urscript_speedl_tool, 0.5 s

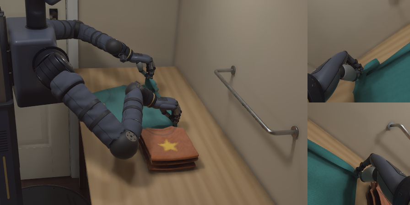R 139 823 1459, 37 92 9, 90 -39 21, 0, tips 14 46 123, 22 47 125, 8 53 126, -13 47 122, -27 49 109. L 36 763 1743, 37 93 8, -90 38 -21, 0, tips 15 -41 124, 22 -51 126, 4 -50 125, -12 -47 122, -27 -49 109. Camera 864, 3 46 89, 100 -7 0

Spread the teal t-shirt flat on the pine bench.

speedl(in_tool([-0.001, -0.005, 0.002, -0.03, 0.00, -0.01]), a=5) # right
rq_move(255) # right
set_thumb([0.000, 0.000, 0.000]) # right
set_index([0.000, 0.000, 0.000]) # right
set_middle([0.000, 0.000, 0.000]) # right
set_ring([0.000, 0.000, 0.000]) # right
set_little([0.000, 0.000, 0.000]) # right
speedl(in_tool([0.000, 0.018, 0.005, 0.05, 0.00, -0.02]), a=5) # left
rq_move(254) # left
set_thumb([0.000, 0.000, 0.000]) # left
set_index([0.000, 0.000, 0.000]) # left
set_middle([0.000, 0.000, 0.000]) # left
set_ring([0.000, 0.000, 0.000]) # left
set_little([0.000, 0.000, 0.000]) # left
